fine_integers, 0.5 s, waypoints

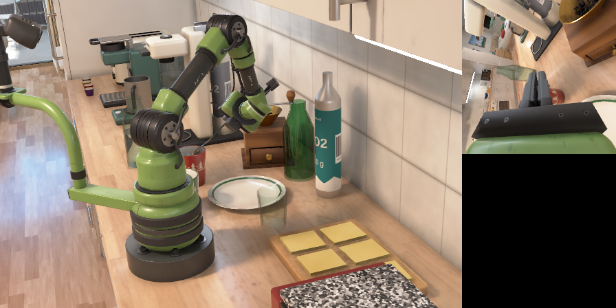R 394 57 176, 60 71 -36, 33 -63 -70, 3. Camera -893 -658 653, 81 46 -37, 47 -88 -7
39447,5734,17604,-20635,-305,-9181,331

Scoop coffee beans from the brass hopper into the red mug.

38911,6694,18343,-21416,-861,-9779,37
